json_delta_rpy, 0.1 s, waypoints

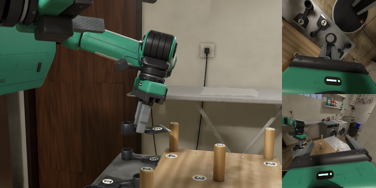R 603 -363 379, 52 85 -7, 83 -49 28, 110. L 497 -3 124, -20 -14 -97, -63 78 1, 16. Camera 793 -788 341, -34 93 -16, 94 35 0

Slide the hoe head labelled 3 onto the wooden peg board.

{"right": {"position": {"x": 0.1, "y": 0.3, "z": 0.0}, "rotation": {"roll": -0.1, "pitch": -0.1, "yaw": 0.0}}, "left": {"position": {"x": 19.1, "y": 0.2, "z": 12.6}, "rotation": {"roll": -0.3, "pitch": -0.5, "yaw": 9.0}, "grip": 0.00}}
